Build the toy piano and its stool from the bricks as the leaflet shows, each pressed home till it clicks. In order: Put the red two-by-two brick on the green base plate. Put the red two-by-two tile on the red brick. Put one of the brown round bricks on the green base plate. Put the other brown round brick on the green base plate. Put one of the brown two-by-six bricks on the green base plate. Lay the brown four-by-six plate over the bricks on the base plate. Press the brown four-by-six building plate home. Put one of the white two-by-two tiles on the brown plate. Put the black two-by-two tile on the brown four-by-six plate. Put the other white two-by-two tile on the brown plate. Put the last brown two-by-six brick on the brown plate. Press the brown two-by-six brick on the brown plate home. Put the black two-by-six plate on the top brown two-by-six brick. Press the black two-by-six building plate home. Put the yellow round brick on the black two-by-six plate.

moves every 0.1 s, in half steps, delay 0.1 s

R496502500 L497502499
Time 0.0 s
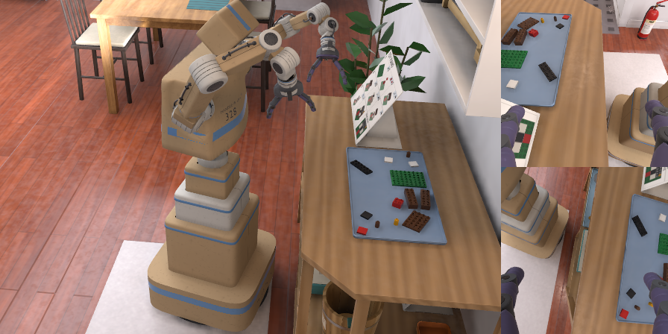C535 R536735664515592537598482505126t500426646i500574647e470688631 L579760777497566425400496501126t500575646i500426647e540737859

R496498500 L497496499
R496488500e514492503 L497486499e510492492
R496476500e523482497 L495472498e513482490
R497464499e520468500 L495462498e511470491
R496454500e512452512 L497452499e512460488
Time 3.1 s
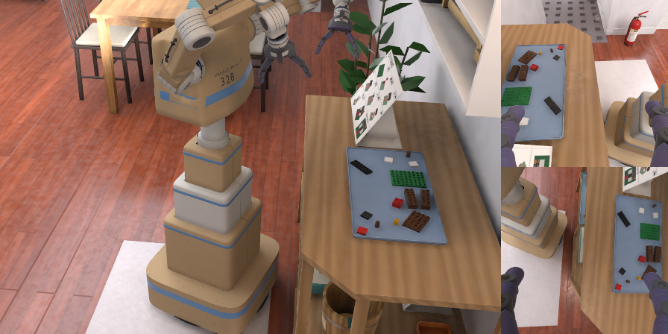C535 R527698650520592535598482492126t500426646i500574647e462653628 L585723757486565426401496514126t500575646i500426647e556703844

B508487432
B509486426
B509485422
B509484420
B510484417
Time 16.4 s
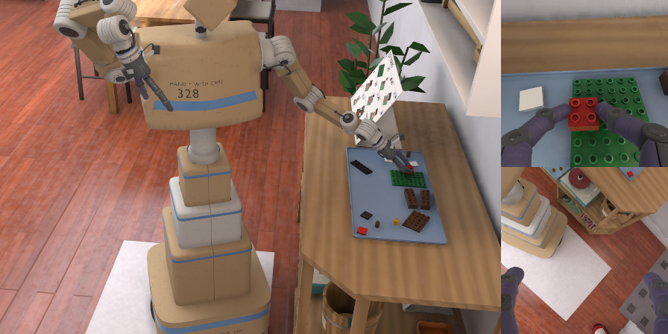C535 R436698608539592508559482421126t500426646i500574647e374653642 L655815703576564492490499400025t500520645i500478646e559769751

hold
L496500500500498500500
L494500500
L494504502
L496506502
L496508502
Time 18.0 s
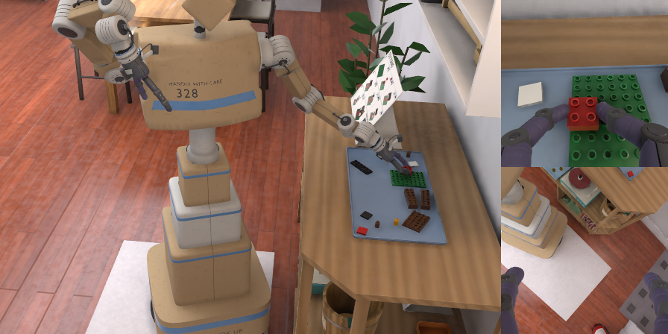C535 R435699608539592508559482421126t500426646i500574647e374653642 L654816703578563493492499400025t500519645i500478646e558769751

hold
hold
hold
hold
L496500500500500502500
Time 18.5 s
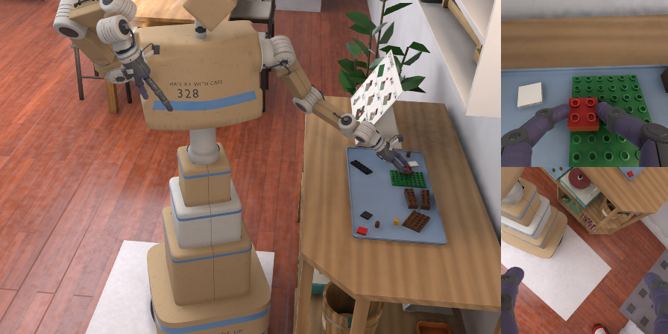C535 R436698608539592508559482421126t500426646i500574647e374653642 L655816703577563493492499400025t500519645i500478646e558769750

L496496500
L498494500
L498494502
hold
L498502502
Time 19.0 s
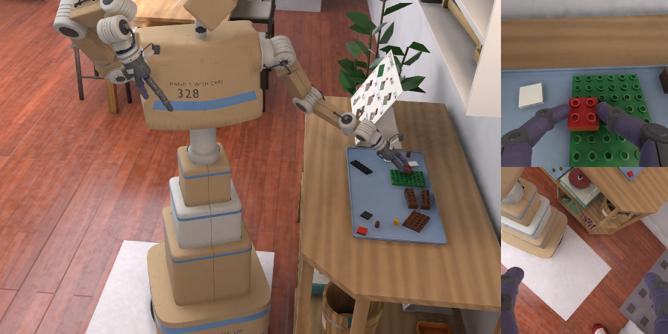C535 R436698608539592508559482421126t500426646i500574647e374653642 L654815703576564493492499400025t500519645i500478646e558769751

L498506500
L498508500
L498510500
L496510502
L496514502
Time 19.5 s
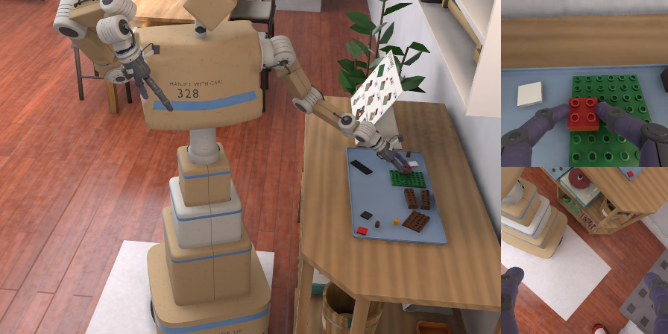C535 R436698608539592508559482421126t500426646i500574647e374653642 L655816703577564493492499400025t500519645i500478646e558770750

L496518502
L496520502
L496520502
L496522502
L494526502
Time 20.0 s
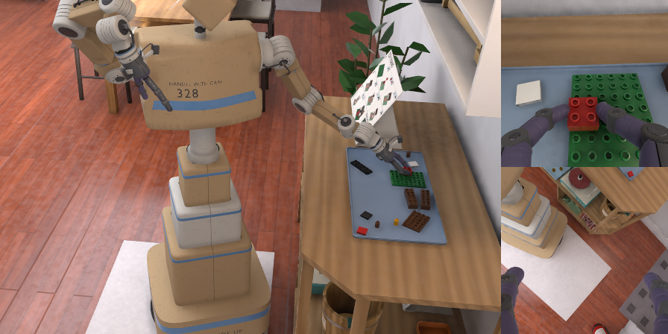C535 R435698608539592508559482421126t500426646i500574647e374653642 L654817703577563493492499400025t500519645i500478646e558770750

L494528502
L502504502500500500500
L500502502500500502500
hold
L498506502500500502500
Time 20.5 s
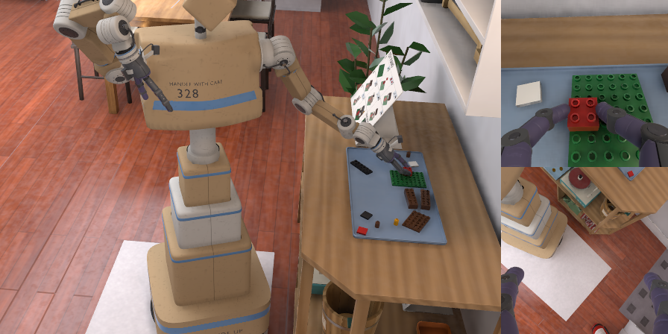C535 R436699608539592509559482421126t500426646i500574647e375653642 L655817702577563493492499400025t500519645i500478646e558770750

hold
hold
L496504502500500502500t500479491i500533485
L496502502t500492497i500513496
L496500502t500501500i500499500
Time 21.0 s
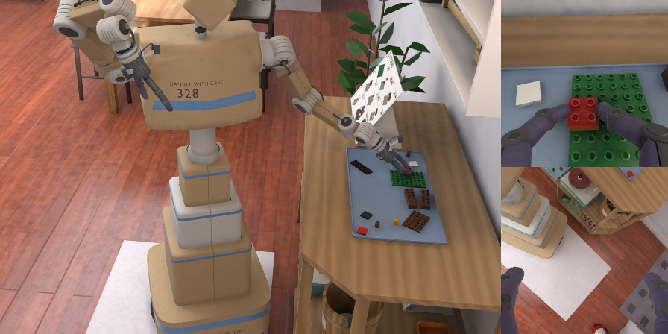C535 R436698608539592508559482421126t500426646i500574647e374653642 L655817702577564493492499400025t500520645i500478646e558770750

L496496502t500503500i500497500
L494478498t500504500i500496500
L490458488500502500500t500506500i500495500
L471456459500506500500i500497500e506496502
L450466429500508498500e514494498
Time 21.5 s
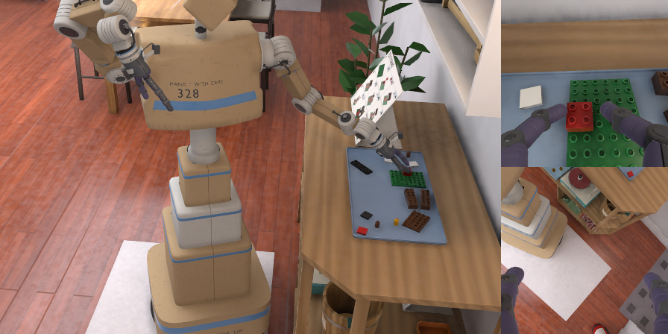C535 R436698608539592508559482421126t500426646i500574647e374653642 L653811700577564493491499400037t500526645i500473646e557770750

L440480412500508498500e524492489
L437492408500510498500e535488479
L433500406500510498500e545484469
L433504406498510498500t500501501e551484457
L433508408498510500500e552486443
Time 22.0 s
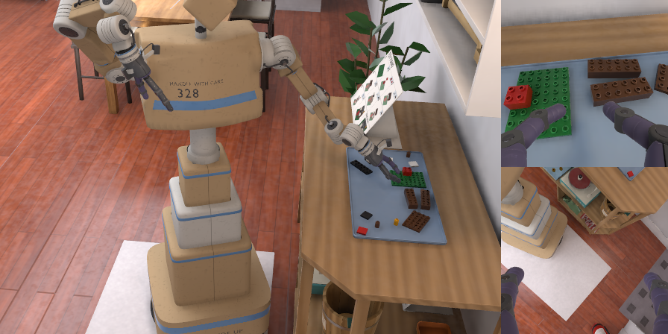C535 R436698608539592508559482421126t500426646i500574647e374653642 L637807677577562486482499402040t500528645i500472646e565767747

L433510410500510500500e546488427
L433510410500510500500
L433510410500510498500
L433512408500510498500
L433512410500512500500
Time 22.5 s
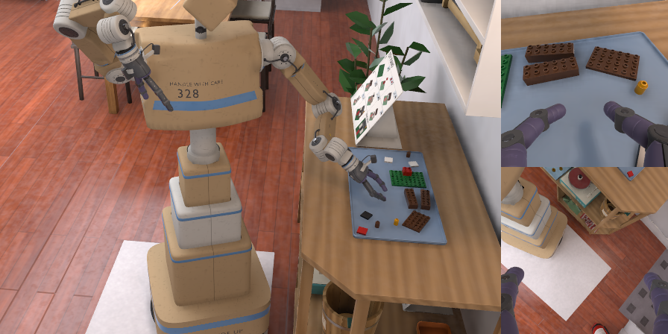C535 R436698608539592508559482421126t500426646i500574647e374653642 L620809652577561479474499403040t500529646i500472646e574765727

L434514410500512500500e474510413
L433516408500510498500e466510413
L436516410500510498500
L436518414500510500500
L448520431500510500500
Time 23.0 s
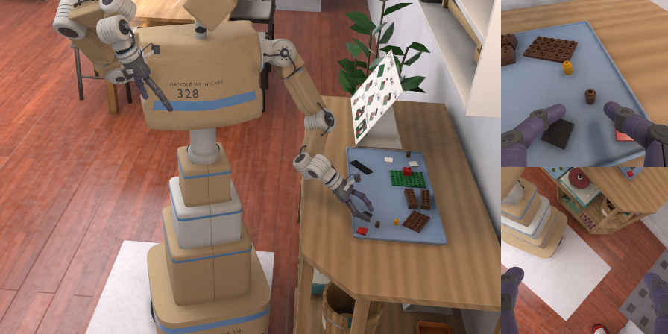C535 R436698608539592508559482421126t500426646i500574647e374653642 L603813627575560472465500406040t500529646i500472646e566768704

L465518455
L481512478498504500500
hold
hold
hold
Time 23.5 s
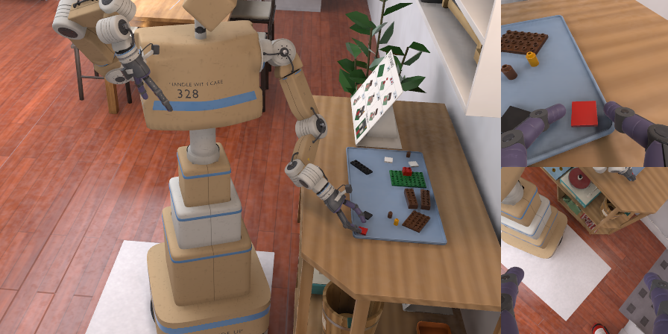C535 R436698608539592508559482421126t500426646i500574647e374653642 L597816618574560469462500408040t500529646i500472646e558770696

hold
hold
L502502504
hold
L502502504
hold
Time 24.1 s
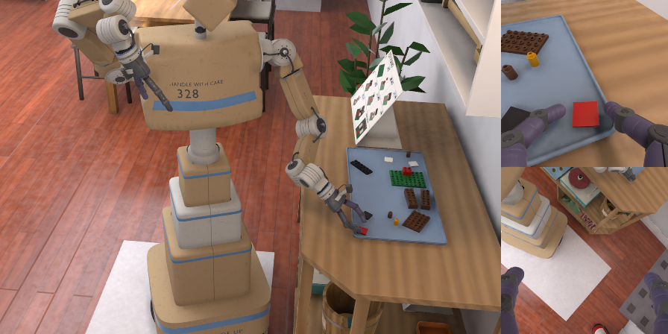C535 R436698608539592508559482421126t500426646i500574647e374653642 L597816619574560469461500408040t500529646i500472646e558770697

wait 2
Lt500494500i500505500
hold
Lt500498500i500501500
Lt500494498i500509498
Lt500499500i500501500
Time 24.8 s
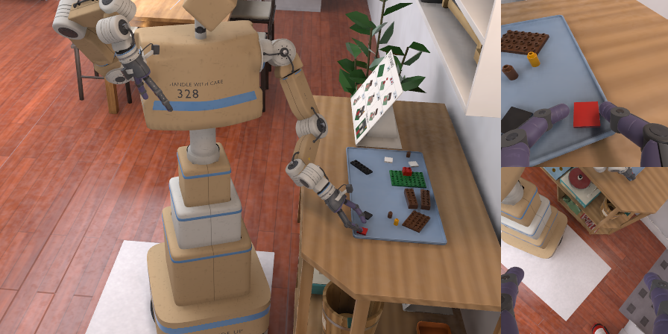C535 R436698608539592508559482421126t500426646i500574647e374653642 L598816619574560469461500408032t500524646i500476646e558770697

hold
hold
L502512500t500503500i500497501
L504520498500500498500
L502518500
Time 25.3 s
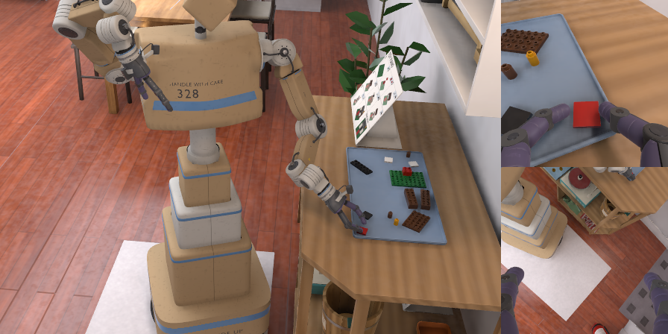C535 R436698608539592508559482421126t500426646i500574647e374653642 L598818619574560469462500408031t500524646i500476647e558771697

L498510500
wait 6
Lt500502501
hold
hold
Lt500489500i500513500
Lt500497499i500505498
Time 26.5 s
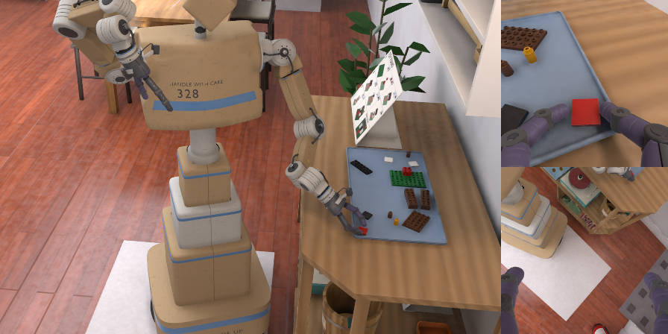C535 R436698608539592508559482421126t500426646i500574647e374653642 L598819618574559469461500408031t500524646i500476647e556771697

Lt500490497i500514495
Lt500494497i500510496
Lt500496499i500506499
Lt500497499i500505499
Lt500496499i500507498
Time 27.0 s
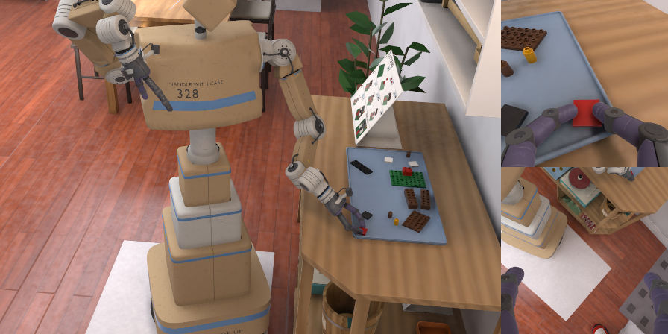C535 R436698608539592508559482421126t500426646i500574647e374653642 L598819618575559469461500408015t500517645i500485645e556771697

Lt500495498i500508497
Lt500494498i500509497
Lt500493498i500511496
Lt500492497i500512495
L504494508500498500500t500491497i500513495
L513480520t500490496i500514494
L527470541500496500500i500516493e545486525
L544472569500492500500i500515494e557482542
L556478586500490500500t500488495i500517492
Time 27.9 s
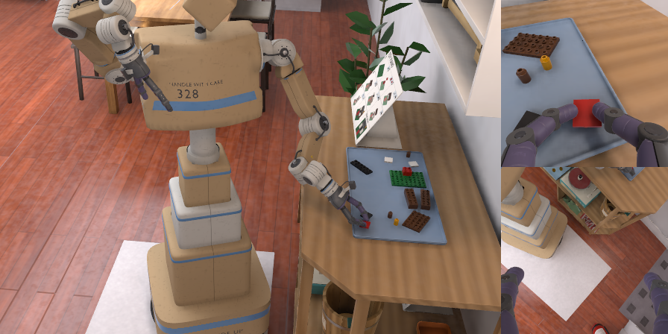C535 R436698608539592508559482421126t500426646i500574647e374653642 L602814624575559471464500407015t500517645i500485645e561770700

L561484592500490500500t500487494i500519491
L561486592500490500500t500486494i500520491
L563488594500488500500i500521490
L563490596502488498500t500488495i500517492e534476579
L561492592502488498500t500494497i500510496e524478581
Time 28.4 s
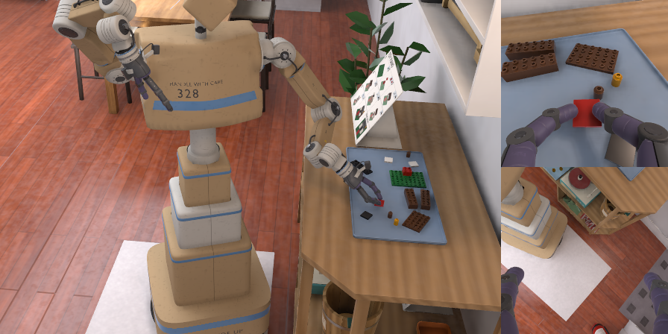C535 R436698608539592508559482421126t500426646i500574647e374653642 L618810649577560478472499404015t500517645i500485645e573766719

L561494592500488500500t500495498i500507497e510482586
L559494592500490500500
L559494592500490498500
L561494592500490498500
L561494594500488500500
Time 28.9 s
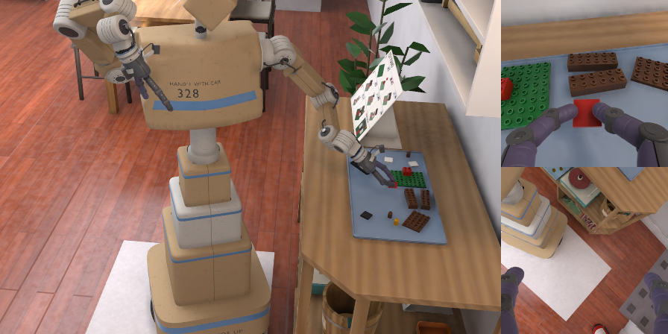C535 R436698608539592508559482421126t500426646i500574647e374653642 L634808674579560485482500402015t500517645i500485645e574762742

L561494594500488500500e464502555
L561496594500490498500t500493498i500510496e469500545
L559500594500490498500t500495498i500507497e471500535
L550506581500492498500e479500523
L534514557500494500500t500495498e490500510
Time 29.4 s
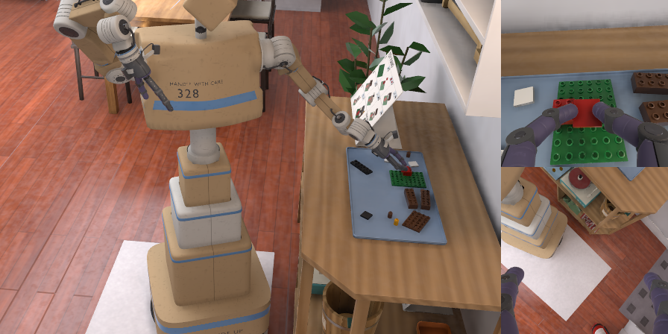C535 R436698608539592508559482421126t500426646i500574647e374653642 L650808698580560493491500400015t500517645i500485645e564764756

L517516534500496500500
L506508512
L500502502
hold
hold
hold
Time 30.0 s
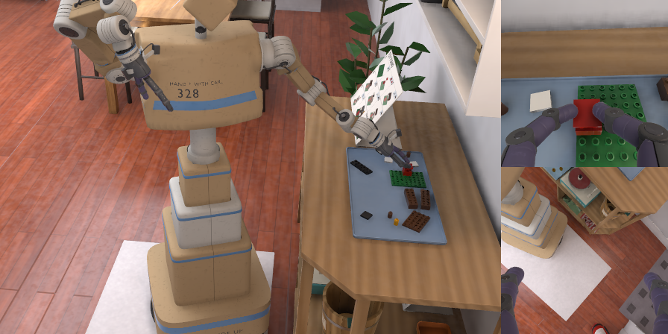C535 R436698608539592508559482421126t500426646i500574647e374653642 L654810704580560494493500400015t500517645i500485645e562764757

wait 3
L496500500
L496502500
L496506500
L498506500
L498508500
L498508500
